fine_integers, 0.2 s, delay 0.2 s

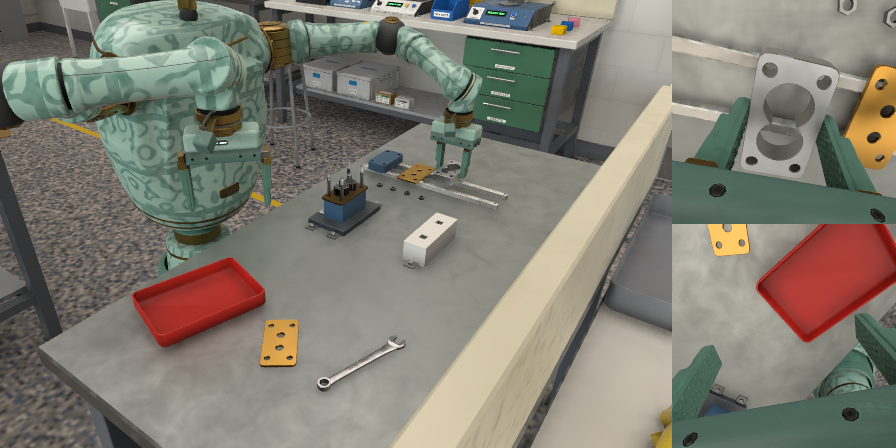R 454 -241 214, 1 0 -100, -67 -75 0, 110. L 528 398 55, -1 -1 -100, -100 -4 1, 54. Base. Camera 1075 -732 629, -54 67 -51, 78 63 0
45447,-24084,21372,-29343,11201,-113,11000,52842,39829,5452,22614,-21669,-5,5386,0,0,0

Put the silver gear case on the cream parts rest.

45422,-24104,21368,-29344,11201,-109,11000,52802,39837,4659,22639,-21690,18,4361,15,18,-3
